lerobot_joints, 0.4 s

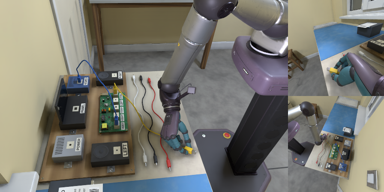R joints -28 70 -18 106 -77 -71 68, 358 259 13, -56 43 -71, 61 80 0, 2, tips 16 35 123, 16 59 124, 7 44 68, -10 40 61, -21 40 55. Torso joints 711. Base. Camera 545 690 656, -5 -74 -68, -100 4 3
{"j1.pos": -28.4, "j2.pos": 70.4, "j3.pos": -18.0, "j4.pos": 106.2, "j5.pos": -77.3, "j6.pos": -70.9, "j7.pos": 68.3, "grip.pos": 2, "thumb_x.pos": 15.7, "thumb_y.pos": 35.0, "thumb_z.pos": 122.9, "index_x.pos": 16.3, "index_y.pos": 59.5, "index_z.pos": 124.0, "middle_x.pos": 6.7, "middle_y.pos": 44.0, "middle_z.pos": 68.2, "ring_x.pos": -9.7, "ring_y.pos": 39.9, "ring_z.pos": 60.7, "little_x.pos": -21.1, "little_y.pos": 39.6, "little_z.pos": 54.7, "t1.pos": 710.5, "forward.pos": 0.0, "left.pos": 0.0, "turn_left.pos": 0.0}

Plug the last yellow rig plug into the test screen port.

{"j1.pos": -31.6, "j2.pos": 68.1, "j3.pos": -20.0, "j4.pos": 105.5, "j5.pos": -81.3, "j6.pos": -66.7, "j7.pos": 78.1, "grip.pos": 0, "thumb_x.pos": 15.8, "thumb_y.pos": 44.0, "thumb_z.pos": 120.0, "index_x.pos": 17.3, "index_y.pos": 51.4, "index_z.pos": 122.0, "middle_x.pos": 6.7, "middle_y.pos": 44.1, "middle_z.pos": 63.3, "ring_x.pos": -9.7, "ring_y.pos": 40.8, "ring_z.pos": 57.7, "little_x.pos": -21.2, "little_y.pos": 40.8, "little_z.pos": 51.4, "t1.pos": 710.5, "forward.pos": -0.1, "left.pos": 0.0, "turn_left.pos": 0.0}
